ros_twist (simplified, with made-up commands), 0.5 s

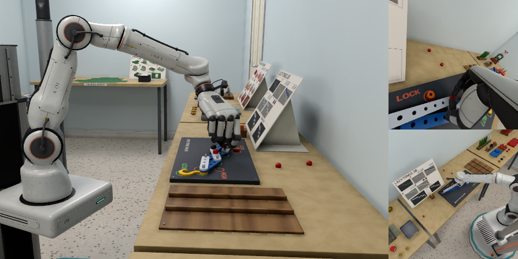R 566 288 32, 4 -3 -100, 84 -54 5, 2, tips 24 49 154, 26 81 157, 9 64 89, -14 61 80, -31 59 72. Base. Camera 937 -797 372, -40 89 -24, 91 41 1

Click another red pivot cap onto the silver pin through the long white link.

twist: {linear: {x: -0.002, y: 0.000, z: -0.038}, angular: {x: 0.00, y: 0.00, z: 0.00}}
gripper: {position: 0.000}
thumb: {thumb_x: 0.000, thumb_y: 0.000, thumb_z: 0.000}
index: {index_x: 0.000, index_y: 0.000, index_z: 0.000}
middle: {middle_x: 0.000, middle_y: 0.000, middle_z: 0.000}
ring: {ring_x: 0.000, ring_y: 0.000, ring_z: 0.000}
little: {little_x: 0.000, little_y: 0.000, little_z: 0.000}
cmd_vel: {linear: {x: 0.000, y: 0.000}, angular: {z: 0.000}}
